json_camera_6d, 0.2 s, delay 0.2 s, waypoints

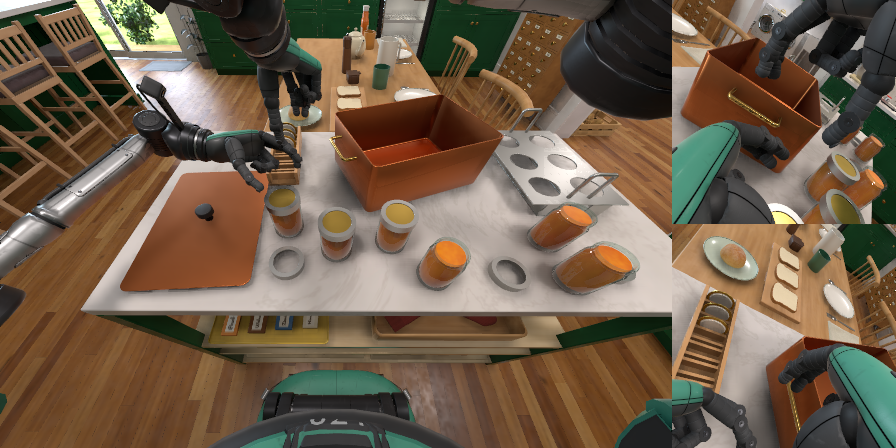R -80 -182 398, 0 62 79, 28 -76 59, 78, tips 15 0 124, 24 93 125, 7 93 125, -10 40 66, -22 39 59. L -110 -98 422, 72 68 -10, -64 61 -47, 78, tips 15 0 124, 23 -93 126, 6 -94 125, -10 -40 66, -21 -39 59. Base. Head 0 43. Camera 416, 1 -61 -79
{"right": {"position": [-0.080, -0.182, 0.398], "rotation": [-0.961, -0.215, 0.173, 0.276, -0.757, 0.592], "gripper": 0.078, "thumb": [0.015, 0.000, 0.124], "index": [0.024, 0.093, 0.125], "middle": [0.007, 0.093, 0.125], "ring": [-0.010, 0.040, 0.066], "little": [-0.022, 0.039, 0.059]}, "left": {"position": [-0.110, -0.098, 0.422], "rotation": [0.259, -0.402, -0.878, -0.641, 0.609, -0.467], "gripper": 0.078, "thumb": [0.015, 0.000, 0.124], "index": [0.023, -0.093, 0.126], "middle": [0.006, -0.094, 0.125], "ring": [-0.010, -0.040, 0.066], "little": [-0.021, -0.039, 0.059]}, "base": [0.000, 0.000, 0.000], "head": [0.001, 0.752]}

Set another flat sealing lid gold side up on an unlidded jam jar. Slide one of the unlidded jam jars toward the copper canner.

{"right": {"position": [-0.074, -0.183, 0.398], "rotation": [-0.960, -0.224, 0.169, 0.280, -0.754, 0.595], "gripper": 0.079, "thumb": [0.014, 0.000, 0.124], "index": [0.024, 0.093, 0.125], "middle": [0.007, 0.093, 0.125], "ring": [-0.010, 0.040, 0.066], "little": [-0.021, 0.039, 0.059]}, "left": {"position": [-0.104, -0.098, 0.422], "rotation": [0.265, -0.387, -0.883, -0.641, 0.613, -0.461], "gripper": 0.079, "thumb": [0.015, 0.000, 0.124], "index": [0.024, -0.094, 0.125], "middle": [0.007, -0.094, 0.125], "ring": [-0.010, -0.040, 0.065], "little": [-0.021, -0.039, 0.059]}, "base": [0.000, -0.066, 0.001], "head": [0.002, 0.747]}
